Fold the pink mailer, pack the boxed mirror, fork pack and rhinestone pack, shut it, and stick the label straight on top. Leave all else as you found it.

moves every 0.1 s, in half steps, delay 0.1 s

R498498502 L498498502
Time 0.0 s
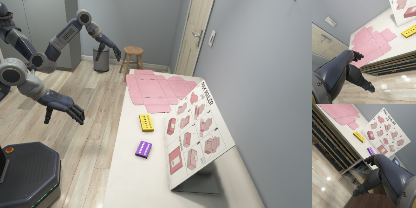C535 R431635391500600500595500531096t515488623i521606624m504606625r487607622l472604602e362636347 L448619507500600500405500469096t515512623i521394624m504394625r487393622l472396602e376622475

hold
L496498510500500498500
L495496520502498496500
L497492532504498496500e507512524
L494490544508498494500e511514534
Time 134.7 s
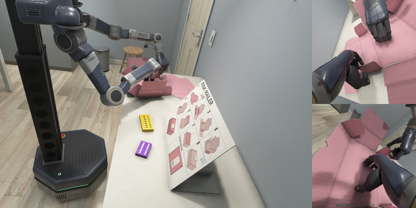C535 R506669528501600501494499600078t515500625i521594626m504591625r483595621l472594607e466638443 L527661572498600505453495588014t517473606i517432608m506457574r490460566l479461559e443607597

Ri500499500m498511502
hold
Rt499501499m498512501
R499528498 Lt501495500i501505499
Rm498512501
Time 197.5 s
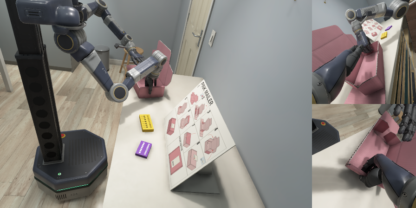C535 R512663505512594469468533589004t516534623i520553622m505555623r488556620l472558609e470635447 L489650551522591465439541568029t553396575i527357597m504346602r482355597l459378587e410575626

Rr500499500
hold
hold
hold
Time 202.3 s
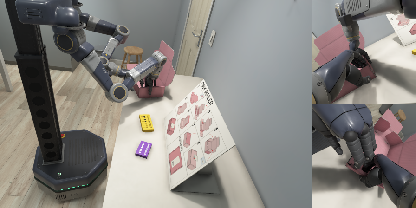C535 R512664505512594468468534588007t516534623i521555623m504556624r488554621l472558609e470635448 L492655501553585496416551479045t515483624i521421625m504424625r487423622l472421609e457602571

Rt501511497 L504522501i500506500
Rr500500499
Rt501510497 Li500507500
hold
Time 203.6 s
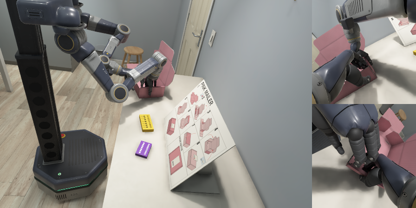C535 R512665505512594468467534588005t515535623i519555623m504556623r488554621l472558609e470635447 L493653502551586496415549480041t515483624i521430626m504424625r487423622l472421609e458600572

L482482549i500494500e489486547
Rl500499500 L488490536i500494500e491490533
L494496513i500496500
Ri501480490
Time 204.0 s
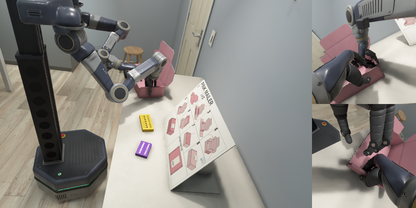C535 R512665505512594469467533588005t515536623i518555624m504556623r488554621l472557609e470635447 L490649509550586496415548480043t515483624i521426625m504424625r487423622l472421609e456597579

hold
hold
hold
hold
L496500499
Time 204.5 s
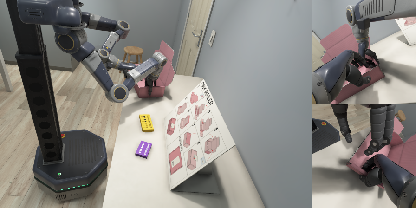C535 R512665505512594469468533589005t516536623i521555624m504556623r488554621l472556609e470635447 L490649509550586496415548480044t515483624i521424625m504424625r487423622l472421609e456596579

hold
hold
hold
Le493516508
Le480546519
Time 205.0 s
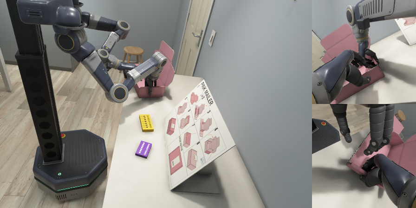C535 R512665505512594469468533589005t516536623i521555624m504556623r488554621l472556609e470635447 L490649509550586496415548480044t515483624i521424625m504424625r487423622l472421609e456597579

Le466570523
Le458578521
Rt504537480i498479489m501493497 Le456576516
Le453574511
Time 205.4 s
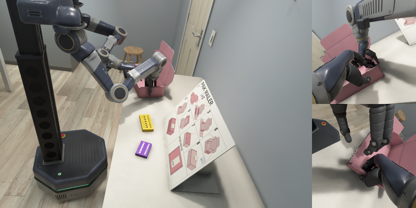C535 R512665505512594469468533589005t516536623i521555624m504556623r488554621l472556609e470635447 L490649509550587496415548480044t515483624i521424625m504424625r487423622l472421609e447614584

Le448572506
Le444570500
Le442568493
Le439564489
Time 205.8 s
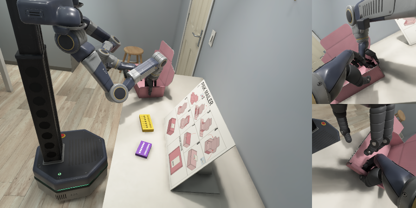C535 R512665505512594469468533589005t516536623i521555624m504556623r488554621l472556609e470635447 L490649509550587496415548480044t515483624i521424625m504424625r487423622l472421609e438626584

Le436560484
Rm500494498 Le436558477
Le435554473
Le434548468
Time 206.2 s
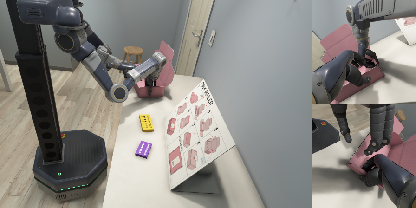C535 R512665505512594469468533589005t516536623i521555624m504556624r488554621l472556609e470635447 L490649509550587496415548480044t515483624i521424625m504424625r487423622l472421609e421642578

Le433542464
Le434536460
L499498502t500498500i500502500m500503500r500503500l500503500e440530462
Ri498478488 L497488524505514510500t500489500i500510500m500511500r500511500l500511500e452518486
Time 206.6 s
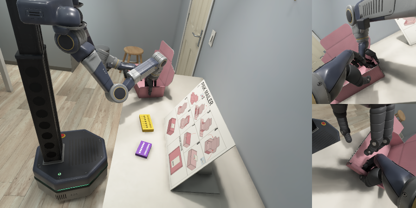C535 R512665505512594469468533589005t516536623i521555624m504556624r488554621l472556609e470635447 L490649509550587496415548480044t515483624i521424625m504424625r487423622l472421609e407650569

L496472555510532522500t500488500i500511500m500512500r500512500l500512500e477502522
L496460570513542527500t500489500i500511500m500512500r500512500l500512500e508486550
L494460571515544527500t500495500i500505500m500505500r500505500l500505500e535470566
L495466569514544525500t500497500i500504500m500504500r500504500l500504500
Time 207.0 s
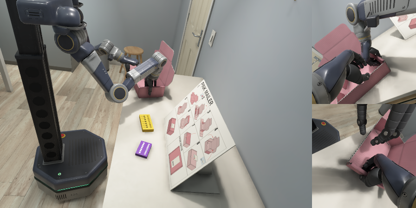C535 R512665505512594469468533589005t516536623i521555624m504556624r488554621l472556609e470635447 L489643521534594493406534505019t515470624i521436625m504437626r487436622l472435609e408648578

L496474572512546522500t500497500i500503500
L499486577510550515500t500498500i500501500
L501500582504554507500t501487496i500507498m500504498
L503506584501556502500t500497499i500501499m500501499
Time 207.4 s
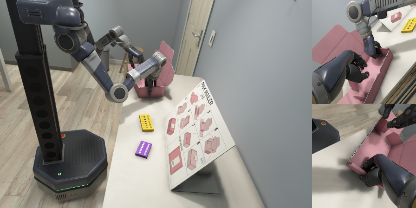C535 R512665505512594469468533589005t516536623i521555624m504556624r488554621l472556609e470635447 L488639536519598493409520536014t515468624i521439625m504440625r487439622l472437609e410642590

L505506585499554502500t501490497i500505499m500503499
L505508585499554502500t501487495i500507498m500503499
L505508585501554502500t501486495m500504499
L507508583501554502500t499510503i500495501m500497501
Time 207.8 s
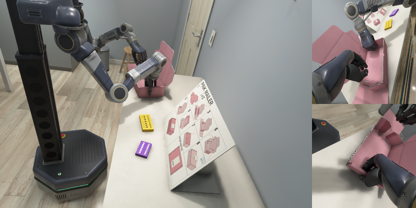C535 R512665505512594469468533589005t516536623i521555624m504556624r488554621l472556609e470635447 L489640554513598487431518570000t516457621i521444624m504443624r487439622l472437609e405637600

L506508581502554501500i500495502
L503504553500536500500
L501500519500514500500
hold
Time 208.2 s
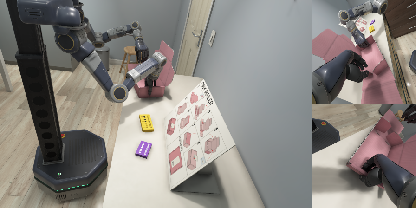C535 R512665505512594469468533589005t516536623i521555623m504556624r488554621l472556609e470635447 L490642571507598484460518590011t515466624i521440626m504440625r487439622l472437609e410628607

hold
Ri498477487m500495498
hold
L499500498
L499500496
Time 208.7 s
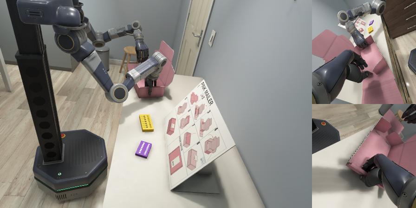C535 R512665505512594469468533589005t516536623i521555623m504556624r488554621l472556609e470635447 L490642571507599484461517590012t515466624i521440626m504440625r487439622l472437609e410628608

hold
hold
L498498499
L498500501
L490530512500504500500
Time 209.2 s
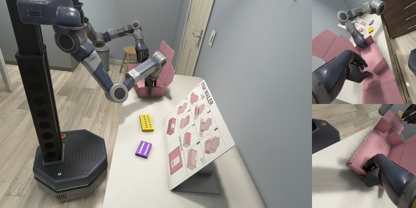C535 R512665505512594469468533589005t516536623i521555623m504556624r488554621l472556609e470635447 L490642571507599484461517590012t515466624i521440626m504440625r487439622l472437609e411628607

L483566522500510500500e477518493
L488578513500508500500e478520489
L497572495
L505548476
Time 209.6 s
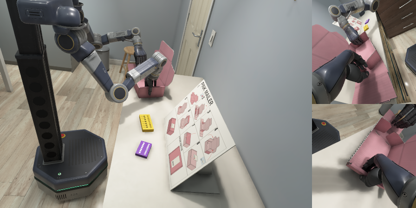C535 R512665505512594469468533589005t516536623i521555623m504556624r488554621l472556609e470635447 L488655573506598484465518592012t515467624i521440626m504440625r487439622l472437609e407631606

L511518462
L513504456
L511500455
L507498469
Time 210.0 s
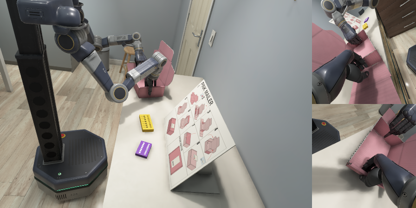C535 R512665505512594469467533589005t516536623i521555623m504556624r488554621l472556609e470635447 L491660566506599484465517592012t515467624i521440626m504440625r487439622l472437609e408634602

L501494488
L500466500
L499430504
L494414507500498500500e515468527
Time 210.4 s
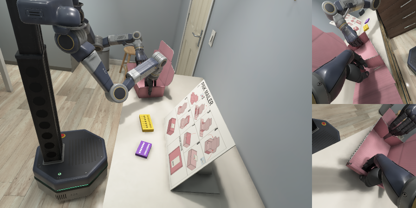C535 R512665505512594469467533589005t516536623i521555623m504556624r488554621l472556609e470635447 L491655563506599484465517592012t515467624i521440626m504440625r487439622l472437609e410633602

L488420511499492502500e507470527
L482440518501478504500e488486519
L479460521500464506500
L476470524500456508500
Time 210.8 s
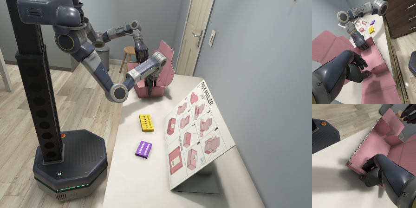C535 R512665505512594469467533589005t516536623i521555623m504556624r488554621l472556609e470635447 L489640567506599485454516587012t515467624i521440626m504440625r487439622l472437609e410628607

Rt504537481i499476487m501496499 L474474526502454509500
L473476528502454509500
L473476528502454509500
L473476528502456509500
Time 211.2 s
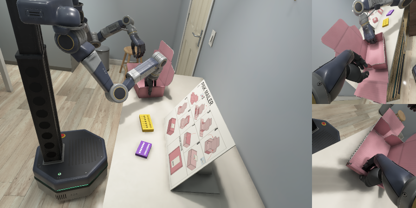C535 R512665505512594469467533589005t516536623i520555623m505556624r488554621l472556609e470635447 L483634573504599488426512566012t515467624i521440626m504440625r487439622l472437609e402630608

L474476526502458509500e478494510
L482484518500470506500
hold
L498498499
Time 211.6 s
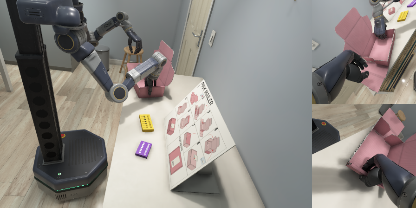C535 R512665505512594469467533589005t516535623i520555623m505556624r488554621l472556609e470635447 L479630578503599489411507544012t515467624i521440626m504440625r487439622l472437609e398630609

hold
L498500499500500500500t500503500i500497499m500497500r500497500l500497500
R499508498 L487512517491486502500t500511500i500489499m500489500r500489500l500490500
R499510498 L470524539478470504500t500519500i500481500m500484500r500483500l500481500
L463530550471462506500t500525501i500475501m500480501r500477500l498476500
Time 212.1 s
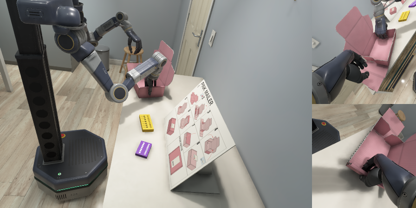C535 R512665505512594469467533589005t516535623i520555623m505556624r488554621l472556609e470635447 L477632580502599484407508537024t515473624i521433625m504433625r487432622l472431609e392635606

L462534552469460506500t500527500i500474500m500477501r500474500l499476497
L462534552469460506500t500524500i500479501m500476501r500479500l501480494
L460534551471460508500t500516499m500480499r500486499
L461536549471460508500i500493499m500489499r500491499l501494497e464528450
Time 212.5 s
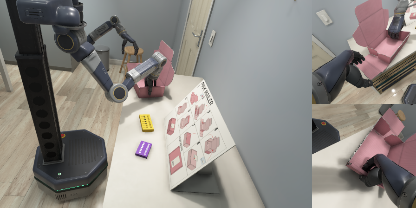C535 R512665506512594469468533589005t516535623i520554623m505556624r488554621l472556609e470635447 L469638590506593464401510509080t515501625i521404626m504408626r487405622l471404607e383642596

L464538546471460506500
L475558528472466502500
L488580507471474498500
L498582485476480495500
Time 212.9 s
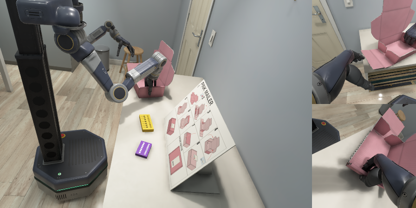C535 R512665506512594469468533589005t516535623i520554623m505556624r488554621l472556609e470635447 L462648598516583447403505478094t515509624i521401626m504398625r487397621l472398604e378649582

L507566469483484495500
L513532456490492497500
L517498449
L519472449504500501500
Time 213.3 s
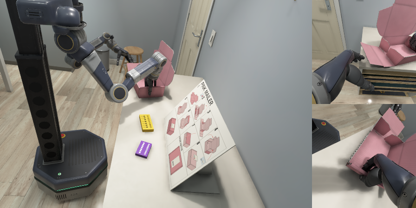C535 R512665506512594469467533589005t516535623i520554623m505556624r488554621l472556609e470635447 L464661591526574438406504466094t515509624i521401626m504398625r487396621l472398604e382655559

L516460453506500502500
L517458449515500506500
L522464440528500512500
L528474433537494515500
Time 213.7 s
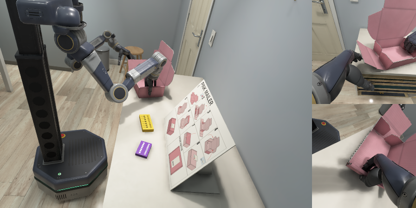C535 R512665506512594469467533589005t516535623i520554623m505556624r488554621l472556609e470635447 L468654581524578443406503466094t515509624i521401626m504398625r487396621l472398604e382655558

L532484434541484516500i500496499
L529492450537472509500i500495499
R499510498 L520498468531462501500i500495498
L515502475528458498500e493498440
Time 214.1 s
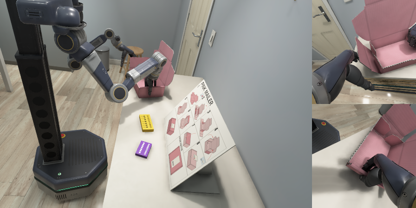C535 R512665506512594469467533589005t516535623i520554623m505556624r488554621l472556609e470635447 L474651569520593470410505456096t515509624i521399626m504398625r487396621l472398604e383655559

L515506475530458498500i500497499e495498482
L518508474528466498500i500496498e516500573
L522510469526474497500i500495498e552494630
L526506468522480496500e581482615
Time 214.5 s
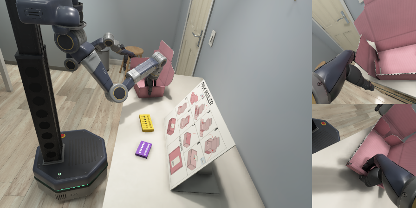C535 R512665505512594469467533589005t516535623i520555623m505556624r488554621l472556609e470635447 L478652564526597497427518434096t515509624i521398625m504398625r487396621l472398604e383655558

L523498478515494498500e564484560
Rt504537481i499476486m500497499 L517494486510506503500e534492520
L512496489509512505500i501495498
L511498491509514505500
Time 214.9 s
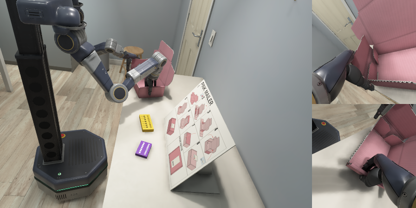C535 R512665505512594469467533589005t516535623i520554623m505556624r488554621l472556609e470635447 L483652560527596511432527432096t515509624i521398625m504398625r487396621l472398604e395652574

L513498491507512506500
L511498491505510506500i501495498
L506498495503506503500i500495497
Li500494497
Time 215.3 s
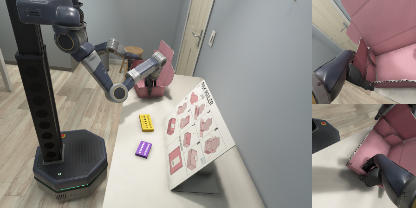C535 R512665506512594469468533589005t516535623i521554623m505556624r488554621l472556609e470635447 L486652558524596514425528440096t515509624i521398625m504398625r487396621l472398604e400650577

Li500493497
Li501493497
Li501494497
Li501494497
Li500495497
L499500502i500495497
Li500495497
